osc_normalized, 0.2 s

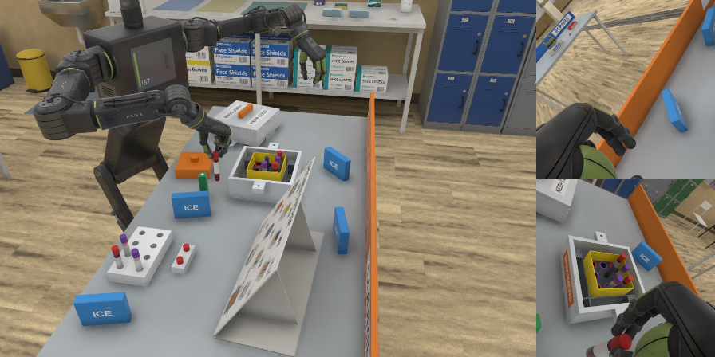R 482 -106 223, 0 -2 -100, 22 98 -2, 10, tips 15 32 124, 24 56 125, 6 58 126, -10 43 56, -22 42 51. L 468 389 295, 0 0 -100, -100 0 0, 30, tips 15 -24 125, 23 -69 126, 6 -69 125, -10 -40 66, -22 -39 59. Base. Camera 1288 -823 865, -53 63 -57, 77 64 -1

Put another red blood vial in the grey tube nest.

[-0.011, 0.296, 0.030, -0.017, -0.008, 0.087, 1.00, 0.000, 0.000, 0.000, 0.000, 0.000, 0.000, 0.000, 0.000, 0.000, 0.000, 0.000, 0.000, 0.000, 0.000, 0.000, 0.001, 0.003, -0.001, 0.000, 0.000, 0.000, 0.37, 0.000, 0.000, 0.000, 0.000, 0.000, 0.000, 0.000, 0.000, 0.000, 0.000, 0.000, 0.000, 0.000, 0.000, 0.000, 0.000, 0.000, 0.000]
